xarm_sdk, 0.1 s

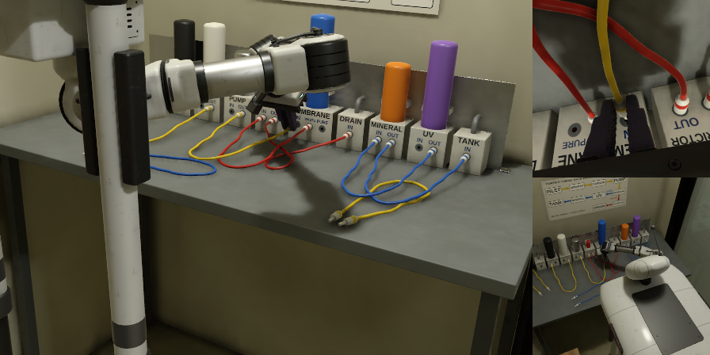R 846 -21 49, 54 0 -84, -1 100 -1, 12. Base. Camera -470 -717 479, 81 46 -36, 51 -86 4
arm.set_servo_cartesian([846.2, -21.5, 49.4, -179.6, 32.4, -179.4])
arm.set_gripper_position(95)
base.move(0.0, 0.0, 0.0)

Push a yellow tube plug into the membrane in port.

arm.set_servo_cartesian([851.5, -21.6, 49.3, -180.1, 32.8, -179.6])
arm.set_gripper_position(0)
base.move(-0.1, 0.0, 0.0)
